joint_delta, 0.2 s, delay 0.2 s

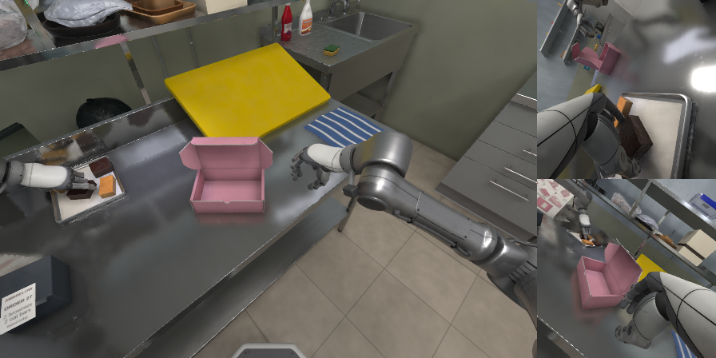R joints 29 45 -38 134 41 -66 25, 545 -95 1002, 15 18 -97, 66 72 23, 30, tips 15 28 134, 25 73 136, 7 73 136, -10 44 71. L joints 26 65 -16 60 109 -72 -115, 615 622 879, 46 4 -89, -10 100 0, 43, tips 12 -10 134, 16 -91 135, 7 -47 80, -11 -43 71. Torso joints 783. Base. Head 0 49. Camera 133 2 1479, 66 0 -75, 0 -100 0

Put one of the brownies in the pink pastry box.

R500500500500500500500501t500500500m500500500r500500500 L500500500500500500500482t500496500i500506500m500500496r500500497 B500500500 E501500
